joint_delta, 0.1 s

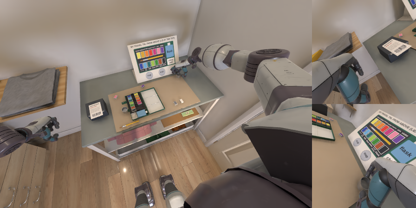R joints 75 48 -95 52 129 -40 -66, 788 -455 21, 0 0 -100, 70 71 0, 30, tips 25 23 133, 25 93 135, 9 54 93. L joints -2 83 -20 124 32 -47 62, 483 441 112, -1 0 -100, -100 -8 1, 17, tips 24 -32 133, 26 -84 135, 8 -54 93. Torso joints 565. Camera 99 -22 733, 53 -17 -83, -31 -95 0

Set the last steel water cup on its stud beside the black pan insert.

R499500500499500500499497t500504500i500497500m500500500 L500500500500500500500501t500500500i500500500m500500500
